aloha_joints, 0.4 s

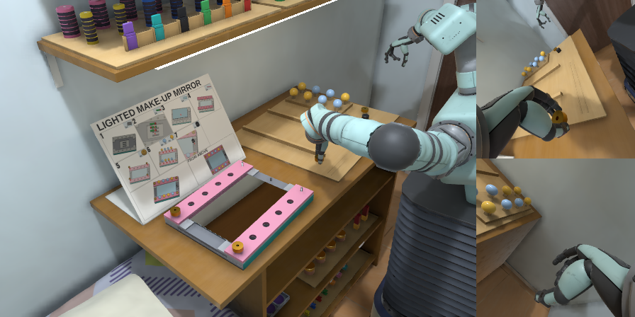R joints 62 136 -45 123 120 -48 41, 466 -426 138, 0 1 -100, 100 -9 0, 34, tips 15 6 105, 18 73 105, 4 32 88. L joints 40 121 -22 130 150 -46 -30, 425 262 75, 0 -1 -100, -44 90 -1, 21, tips 14 -23 104, 18 -56 105, 4 -57 105. Torso joints 96. Base. Camera -23 1177 754, 53 -64 -56, -79 -62 -5
[0.695, 2.116, -0.379, 2.276, 2.624, -0.802, -0.519, 0.26, 0.014, -0.023, 0.104, 0.018, -0.056, 0.105, 0.004, -0.057, 0.105, 1.076, 2.373, -0.782, 2.151, 2.095, -0.834, 0.712, 0.42, 0.015, 0.006, 0.105, 0.018, 0.073, 0.105, 0.004, 0.032, 0.088, 0.096, 0.000, 0.000, 0.000]

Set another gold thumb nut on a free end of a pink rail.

[1.154, 2.285, -1.028, 2.171, 2.848, -0.902, -0.839, 0.07, 0.015, -0.037, 0.100, 0.017, -0.047, 0.102, 0.003, -0.052, 0.103, 1.074, 2.371, -0.784, 2.151, 2.093, -0.832, 0.712, 0.42, 0.015, 0.006, 0.104, 0.017, 0.072, 0.105, 0.005, 0.031, 0.089, 0.097, 0.000, 0.000, 0.000]
